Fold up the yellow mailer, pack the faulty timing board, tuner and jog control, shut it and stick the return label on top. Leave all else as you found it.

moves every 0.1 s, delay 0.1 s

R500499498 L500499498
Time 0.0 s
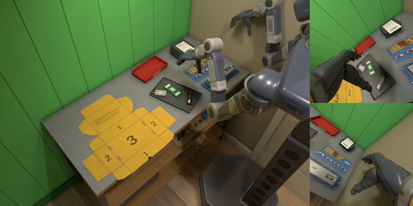C550 R623713562500600500429500570096t515488623i521606624m504606625r487607622l472604602e661730516 L548729503500600500571500430096t515512623i521394624m504394625r487393622l472396602e576734432

B500502500
B500509499
B500518499
L498500497 B500527498
B500535497
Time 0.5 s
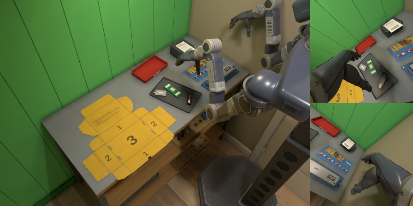C550 R619714558500600499429500570096t515488623i521606624m504606625r487607622l472604602e656730511 L544729499500600499571500430096t515512623i521394624m504394625r487393622l472396602e571734427

B500542497
B500549497
B501555496
B501560495
B500563495
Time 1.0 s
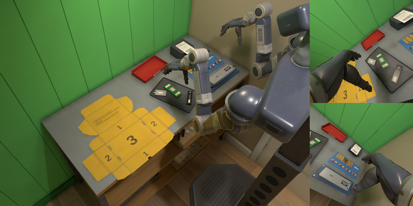C550 R601713538500600500430500571096t515488623i521606624m504606625r487607622l472604602e638730492 L526729480500600500570500429096t515512623i521394624m504394625r487393622l472396602e552734408

B500567495
B501569495
B501570495
B500569495
B500568495
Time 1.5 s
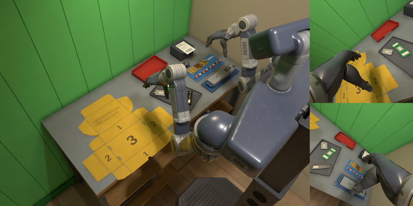C550 R577713512500600500431500573096t515488623i521606624m504606625r487607622l472604602e613730465 L500729456500600500569500427096t515512623i521394624m504394625r487393622l472396602e525734384

B501566495
B501562495
B500557495
B500551496
B500545497
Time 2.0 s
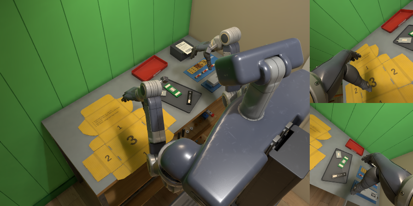C550 R555713490500600500433500574096t515488623i521606624m504606625r487607622l472604602e591730443 L477729435500600500567500426096t515512623i521394624m504394625r487393622l472396602e502734363

B500538497
B500531497
B500522498
B500513499
hold
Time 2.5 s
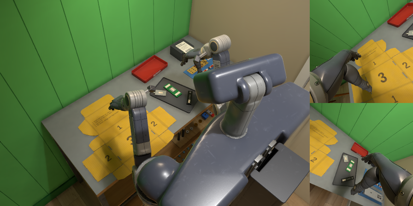C550 R545713480500600500433500574096t515488623i521606624m504606625r487607622l472604602e581730432 L467729425500600500567500426096t515512623i521394624m504394625r487393622l472396602e491734353

hold
hold
hold
hold
hold
